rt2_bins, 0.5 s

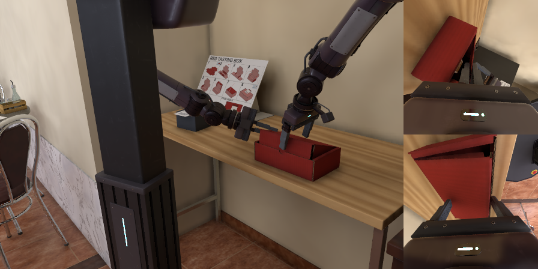R 329 -264 94, 26 26 -93, -91 40 -14, 93. L 373 -178 92, 27 -92 -28, 35 -17 92, 6. Base. Camera -666 -568 481, 79 52 -33, 53 -85 -6

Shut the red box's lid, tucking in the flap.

0 122 130 125 128 129 127 23 128 128 128 128 127 128 208 128 128 128
